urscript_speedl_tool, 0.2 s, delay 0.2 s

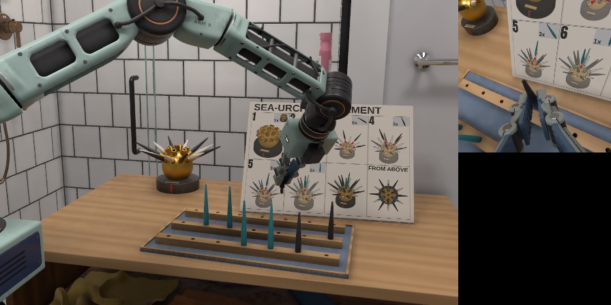R 125 300 1078, -23 73 65, 94 -1 35, 10. Base. Camera 425, 0 22 98, 100 0 0

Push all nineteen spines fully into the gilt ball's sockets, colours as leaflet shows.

speedl(in_tool([0.218, -0.086, 0.065, -0.20, -0.26, -0.01]), a=5)
rq_move(255)
set_base([0.000, 0.000, 0.00])
